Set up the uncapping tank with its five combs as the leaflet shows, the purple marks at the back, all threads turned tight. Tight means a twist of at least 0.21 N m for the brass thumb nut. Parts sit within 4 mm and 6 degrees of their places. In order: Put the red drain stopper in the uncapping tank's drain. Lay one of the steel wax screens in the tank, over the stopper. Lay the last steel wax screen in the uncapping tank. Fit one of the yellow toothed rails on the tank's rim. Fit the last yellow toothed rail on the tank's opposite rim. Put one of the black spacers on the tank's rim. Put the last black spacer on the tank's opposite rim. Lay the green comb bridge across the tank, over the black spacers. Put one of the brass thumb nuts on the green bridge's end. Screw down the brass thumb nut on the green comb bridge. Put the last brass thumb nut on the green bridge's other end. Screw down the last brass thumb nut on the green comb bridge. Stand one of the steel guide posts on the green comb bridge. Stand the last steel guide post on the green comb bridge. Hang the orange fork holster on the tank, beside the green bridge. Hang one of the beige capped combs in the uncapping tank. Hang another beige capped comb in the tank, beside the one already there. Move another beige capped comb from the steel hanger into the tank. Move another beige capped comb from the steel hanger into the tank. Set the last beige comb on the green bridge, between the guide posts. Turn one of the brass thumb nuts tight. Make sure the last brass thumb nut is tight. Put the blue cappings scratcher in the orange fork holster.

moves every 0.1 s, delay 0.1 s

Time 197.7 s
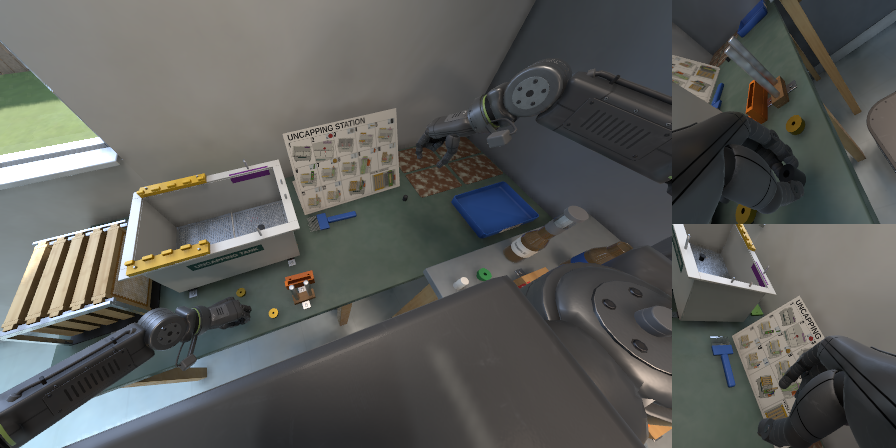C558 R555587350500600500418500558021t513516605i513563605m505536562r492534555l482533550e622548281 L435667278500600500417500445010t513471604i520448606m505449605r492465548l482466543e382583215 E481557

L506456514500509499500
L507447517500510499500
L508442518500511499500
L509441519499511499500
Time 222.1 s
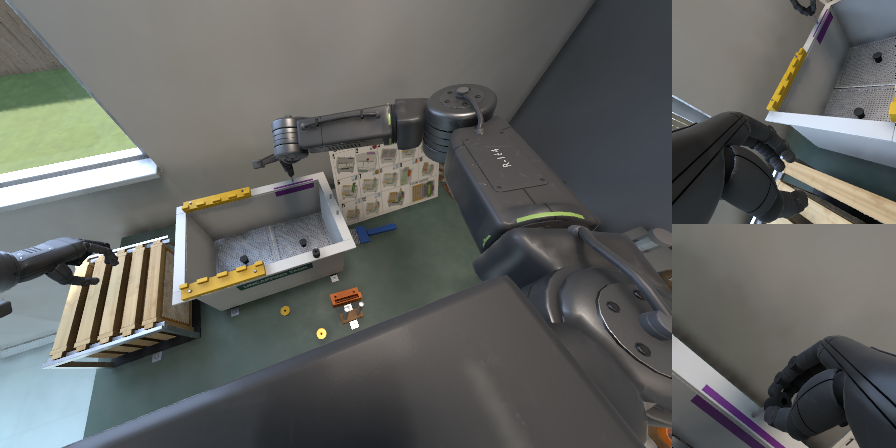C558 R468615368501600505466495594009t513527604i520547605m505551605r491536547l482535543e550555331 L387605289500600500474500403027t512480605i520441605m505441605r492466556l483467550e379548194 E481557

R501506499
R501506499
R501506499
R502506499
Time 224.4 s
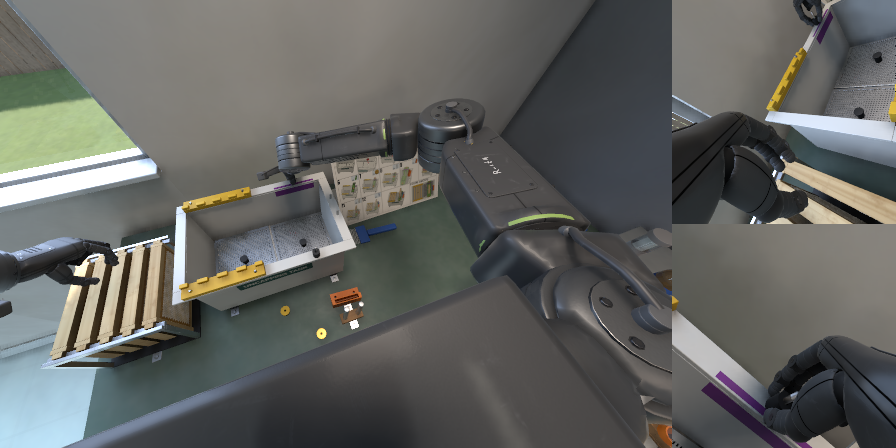C558 R468623368501600505466495594014t513525604i520549605m505553605r491536547l482535543e549559331 L387605290500600500474500403027t512480605i520441605m505441605r492466556l483467550e379548194 E481557

Rt500494500i500509500m500506500r500498503l501498502
Rt500496500r500499505l500498505
Ri500504500r500499504l500499503
R501498500l500500502
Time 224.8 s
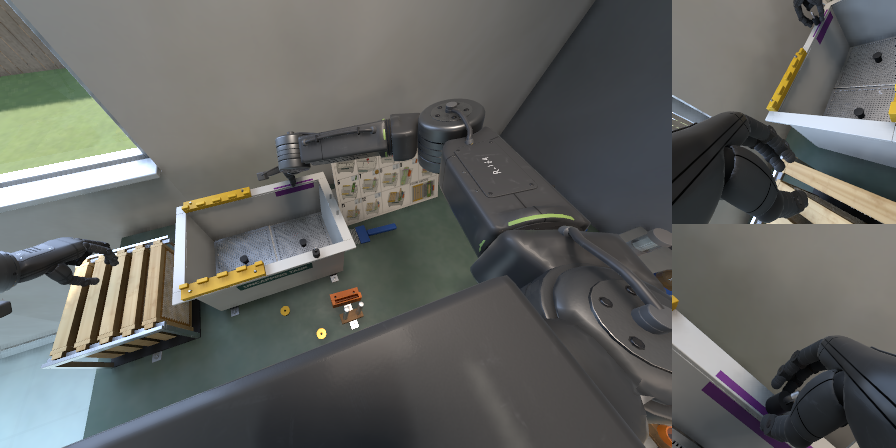C558 R468623368501600505466495594027t512519604i520558605m505559605r491534551l482533546e549559331 L387605289500600500474500403027t512480605i520441605m505441605r492466556l483467550e379548194 E481557

R501491500r500500502l501500501
R502482499
R508473497500499500500r500500502l500500501
R517468495499497500500r500500502l500500501e521480501
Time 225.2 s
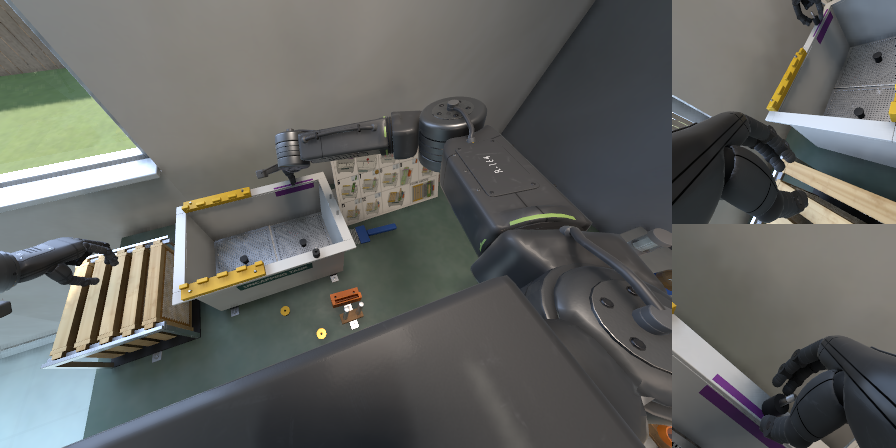C558 R469619368501600505466495594028t512519604i520559605m505559605r492534553l482533548e550557331 L387605289500600500474500403027t512480605i520441605m505441605r492466556l483467550e379548194 E481557

R532467493499494500500l500500501
R545468491499491500500l500500501
R553469489499489500500r500500501l500500501
R555470488499488500500
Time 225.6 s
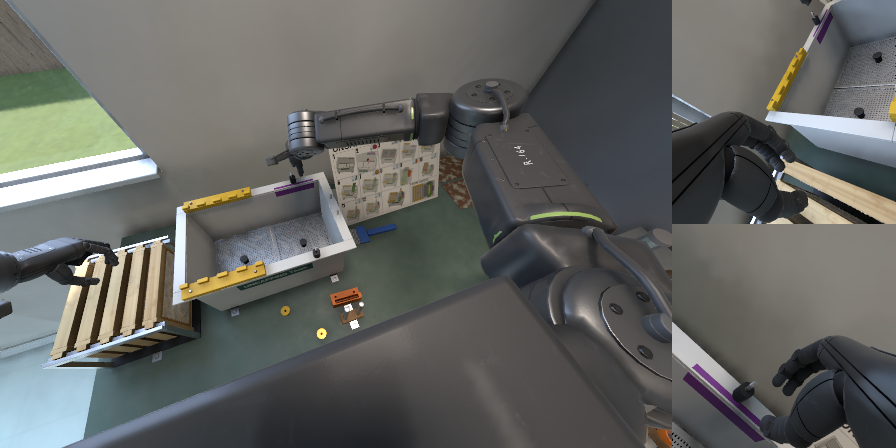C558 R480608366500600505459496591028t512519604i520559605m505559605r492534555l482533549e567550330 L387605289500600500474500403027t512480605i520441605m505441605r492466556l483467550e379548194 E481557

R556471487498488500500e559484480
R556471487498489500500e558485475
R556472487498489499500e556488471
R557474487499488499500e555494466
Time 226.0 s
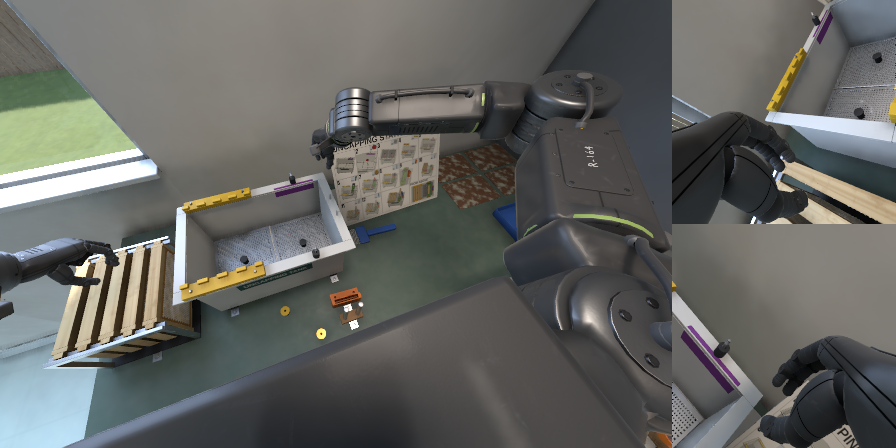C558 R499598362499600503446497584028t512519604i520559605m505559605r492534556l482533550e588545321 L387606289500600500474500403027t512480605i520441605m505441605r492466556l483467550e379549194 E481557

R558476487499488500500e552497462
R559478487498488500500e550499458
R559480487498489500500
R560482487498489499500
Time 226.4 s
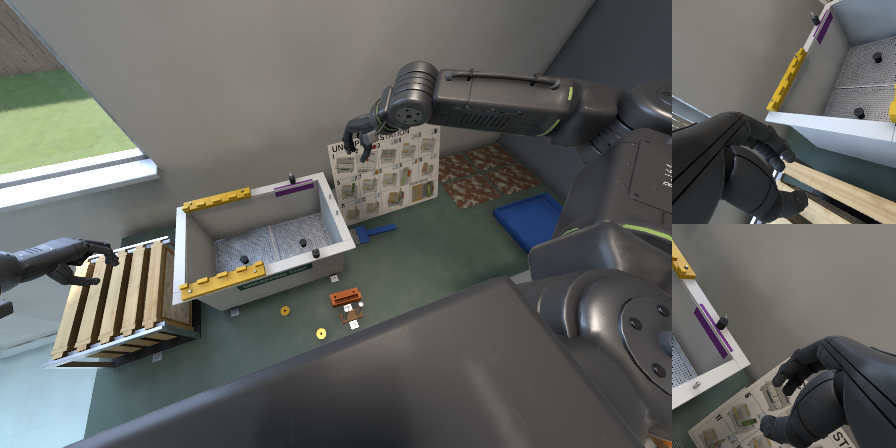C558 R519589358499600502435498576028t512519604i520559605m505559605r492534556l482533550e606545307 L387605290500600500474500403027t512480605i520441605m505441605r492466556l483467550e378548194 E481557

R560484487499489499500
R560485487499488499500
R558486487499489500500
R554487488498490500500
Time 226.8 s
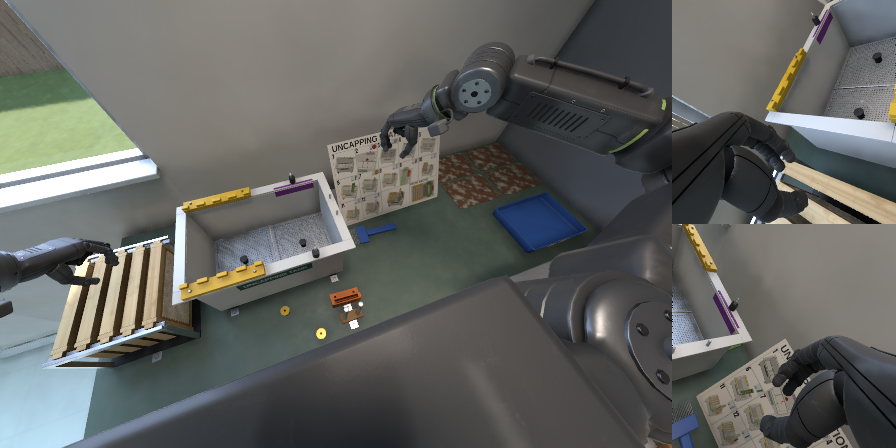C558 R540583353500600501425499566028t512519604i520559605m505559605r492534556l482533550e618548291 L387605290500600500474500403027t512480605i520441605m505441605r492466556l483467550e378548195 E481557

R543490490498492500500
R531493493499494499500
R517496496
hold
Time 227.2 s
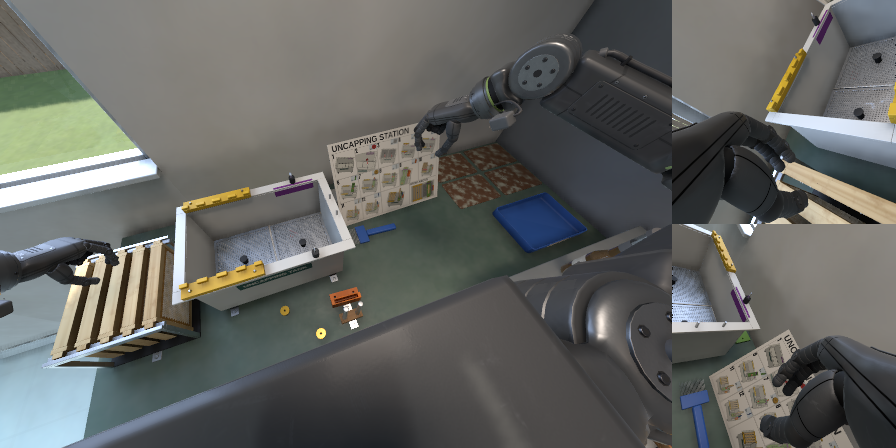C557 R555580350500600500419500559028t512519604i520559605m505559605r492534556l482533550e622549283 L387605290500600500474500403027t512480605i520441605m505441605r492466556l483467550e378548195 E481557

R502499499500499500500
hold
hold
hold
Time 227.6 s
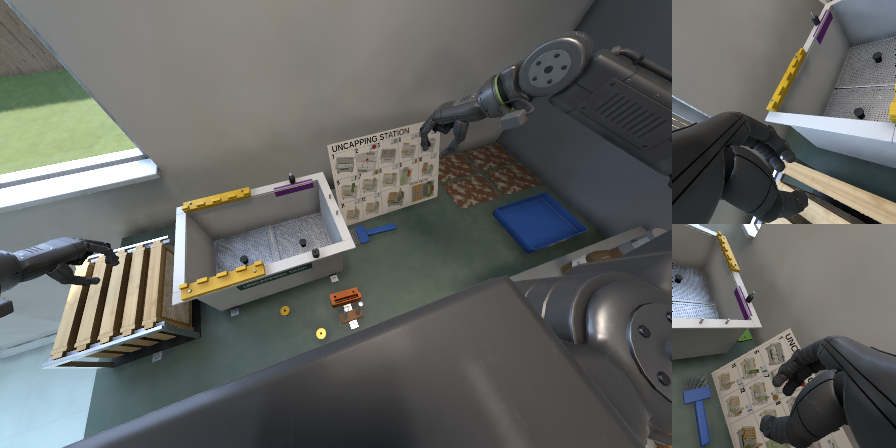C558 R556580350500600500418500558028t512519604i520559605m505559605r492534556l482533550e622550282 L387605290500600500474500403027t512480605i520441605m505441605r492466556l483467550e378548195 E481557

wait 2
B501502497
B504507487
B508515473
B513523459
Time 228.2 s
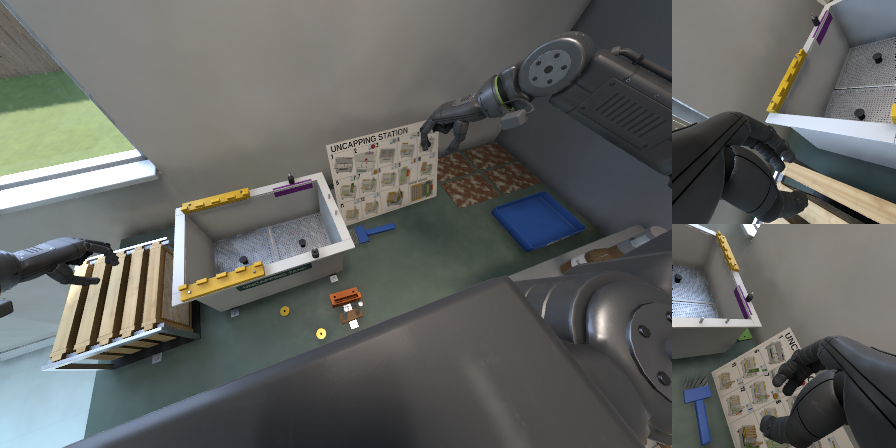C557 R555580350500600500418500558028t512519604i520559605m505559605r492534556l482533550e621550281 L386605290500600500474500403027t512480605i520441605m505441605r492466556l483467550e376549197 E481557

R496499499 B517530447
B521536438
B523539431
B525541426
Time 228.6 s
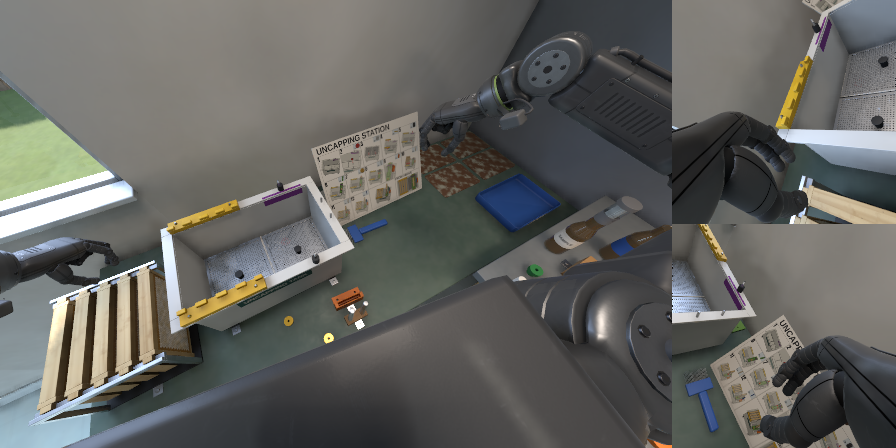C557 R555580350500600500418500558028t512519604i520559605m505559605r492534556l482533550e621550280 L386605290500600500474500403027t512480605i520441605m505441605r492466556l483467550e375549199 E481557

B525541424
B524541426
B522538432
B520534439
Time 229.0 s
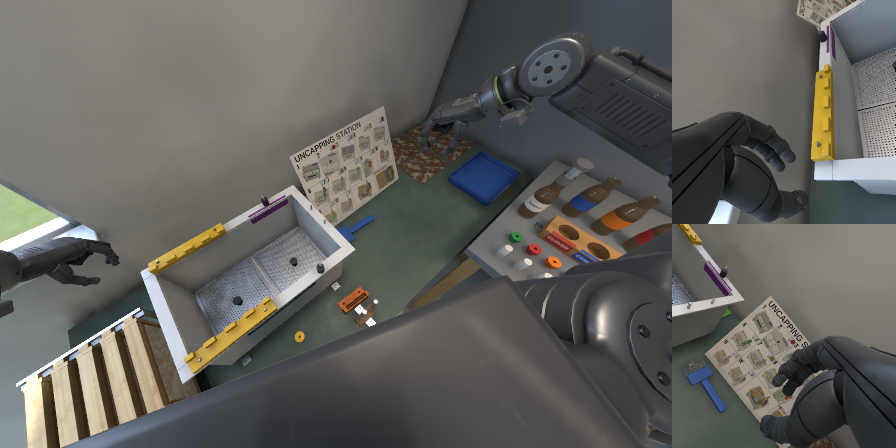C558 R556580350500600500418500558028t512519604i520559605m505559605r492534556l482533550e622549280 L387605290500600500474500403027t512480605i520441605m505441605r492466556l483467550e376549198 E481557

B517528449
B513522461
B508514475
B503506488
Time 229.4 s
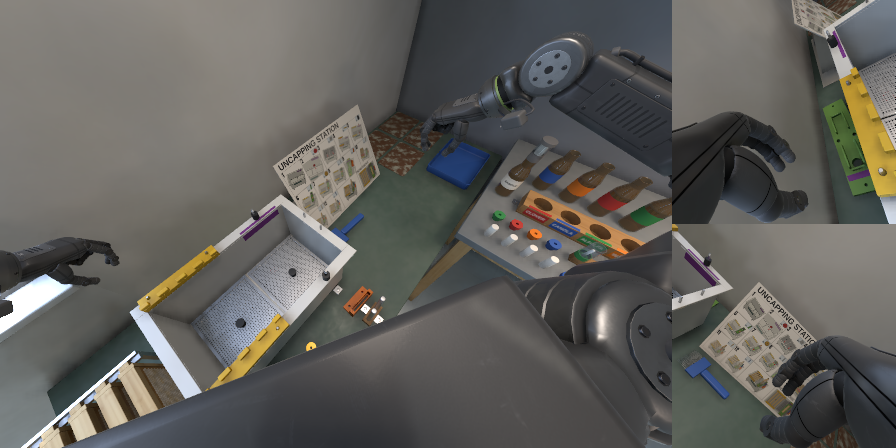C558 R556580350500600500418500558028t512519604i520559605m505559605r492534556l482533550e623550281 L387606290500600500474500403027t512480605i520441605m505441605r492466556l483467550e378548195 E481557

hold
hold
hold
hold
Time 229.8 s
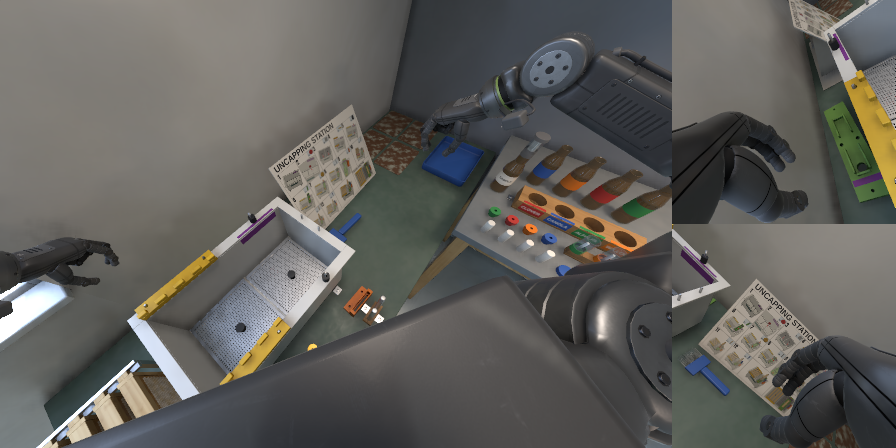C557 R556580350500600500418500558028t512519604i520559605m505559605r492534556l482533550e622550282 L387605290500600500474500403027t512480605i520441605m505441605r492466556l483467550e378548195 E481557

hold
hold
hold
hold
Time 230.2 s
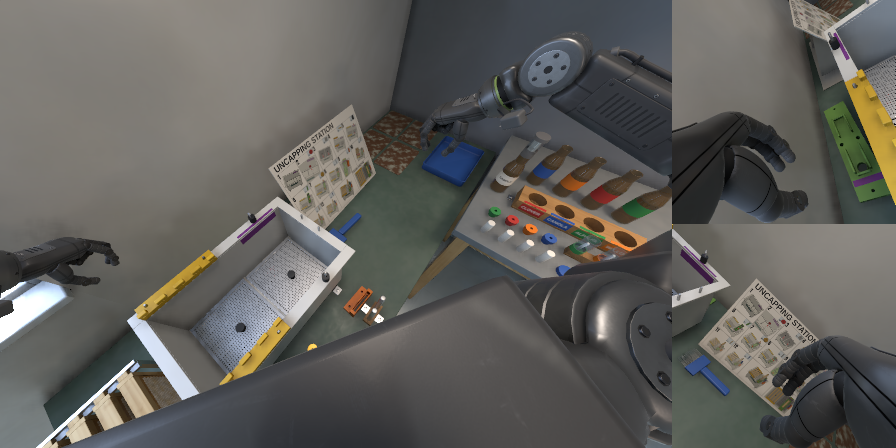C558 R556580350500600500418500558028t512519604i520559605m505559605r492534556l482533550e622549282 L387605290500600500474500403027t512480605i520441605m505441605r492466556l483467550e378548195 E481557

hold
hold
hold
R500501499 L500501499
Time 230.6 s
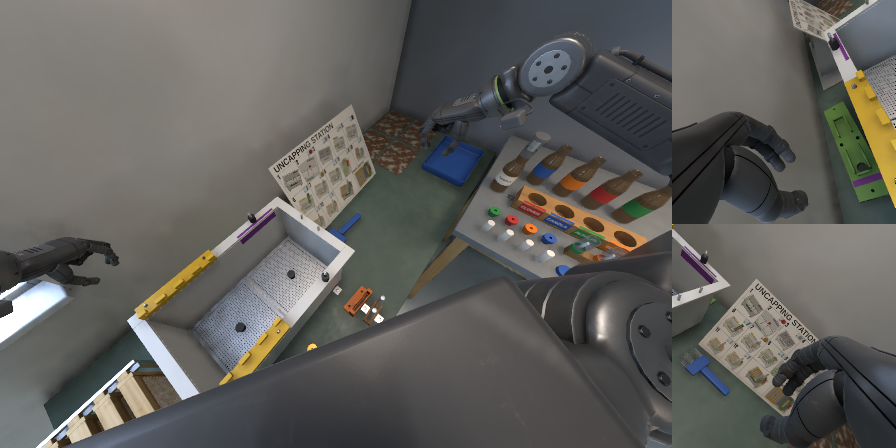C558 R556580350500600500418500558028t512519604i520559605m505559605r492534556l482533550e622550282 L387605290500600500474500403027t512480605i520441605m505441605r492466556l483467550e378548195 E481557

R500506499e500507500 L500506499e500507500
R501514499e500515500 L501514499e500515500
R501522499e500522500 L501522499e500523501
R500529499e500525499 L500529499e500526501
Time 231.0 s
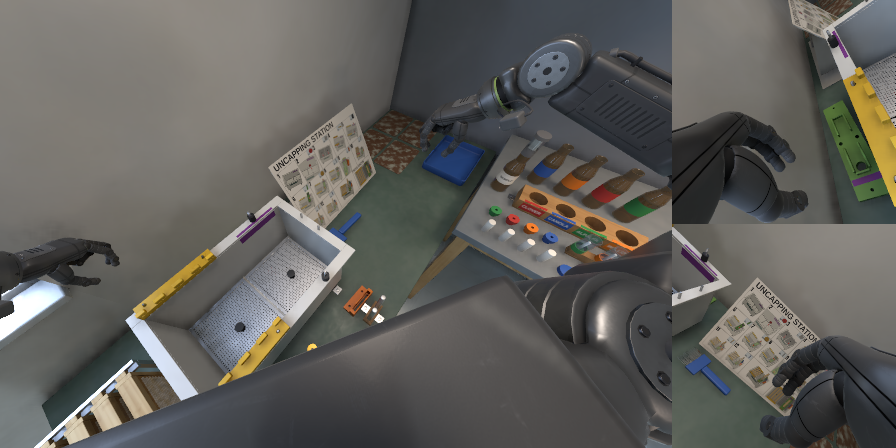C557 R556580350500600500418500558028t512519604i520559605m505559605r492534556l482533550e622551282 L387606290500600500474500403027t512480605i520441605m505441605r492466556l483467550e378550195 E481557

R500530499e500526499 L500530499e500526501
R500528499e500526500 L500528499e500526501
R501525499e500526500 L500525499e500526501
R501525499e500526500 L500524499e500526500
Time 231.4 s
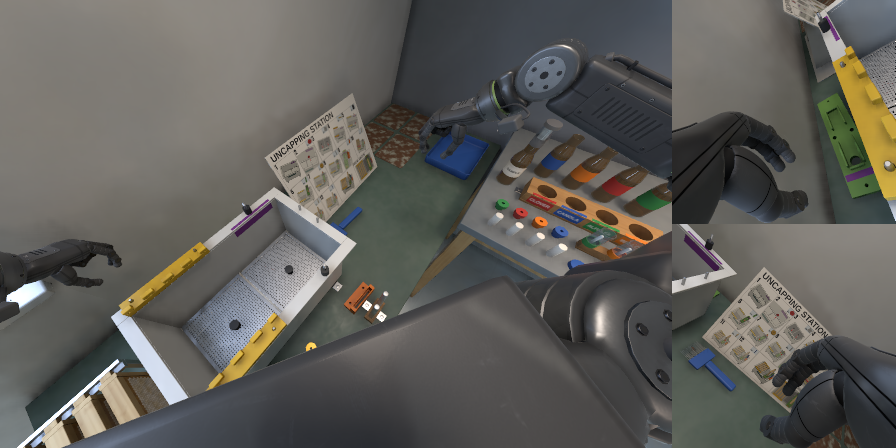C558 R556581350500600500418500558028t512519604i520559605m505559605r492534556l482533550e622551282 L387607290500600500474500403027t512480605i520441605m505441605r492466556l483467550e378550195 E481557

R500525499e500526500 L501524499e500526500
R500525499e500526501 L501525499e500526500
R500521499e500526501 L500522499e500526500
R500514499e500521501 L500515499e500521499
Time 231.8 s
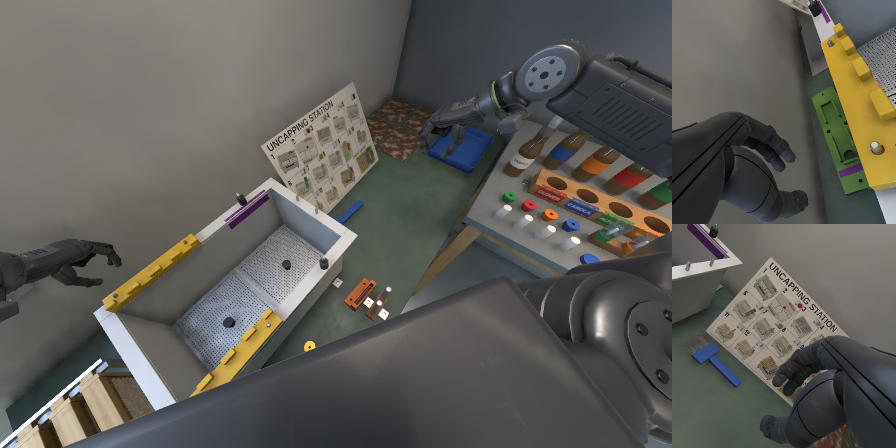C558 R556581350500600500418500558028t512519604i520559605m505559605r492534556l482533550e622551282 L387607290500600500474500403027t512480605i520441605m505441605r492466556l483467550e378550195 E481557

R500506499
hold
hold
hold
